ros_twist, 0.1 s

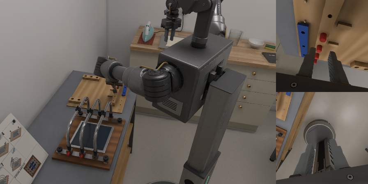R 351 -290 488, 0 0 -100, -36 -93 0, 32. L 622 -135 95, 30 -48 -82, 85 52 1, 26. Base. Camera -306 913 1054, 47 -67 -58, -79 -61 7

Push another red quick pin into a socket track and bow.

right_twist: {linear: {x: 0.000, y: 0.000, z: 0.000}, angular: {x: 0.00, y: 0.00, z: 0.00}}
right_gripper: {position: 0.032}
left_twist: {linear: {x: -0.003, y: -0.011, z: -0.017}, angular: {x: -0.02, y: -0.01, z: -0.04}}
left_gripper: {position: 0.026}
cmd_vel: {linear: {x: 0.000, y: 0.000}, angular: {z: 0.00}}
